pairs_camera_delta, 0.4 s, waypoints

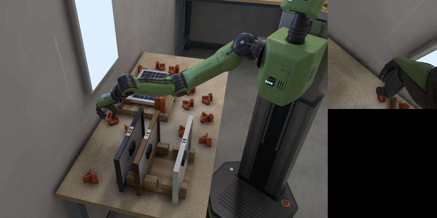R -245 32 1291, 2 67 74, -97 -16 17, 24, tips 15 27 124, 24 66 125, 7 66 125, -10 40 66. Base. Camera 972, 0 -77 -64

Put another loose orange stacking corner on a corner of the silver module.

position x=-12 y=-19 z=+83 rotation rx=+7.5 ry=+4.2 rz=+0.4 grip=+1 middle middle_x=+0 middle_y=+0 middle_z=+0 ring ring_x=+0 ring_y=+0 ring_z=-1
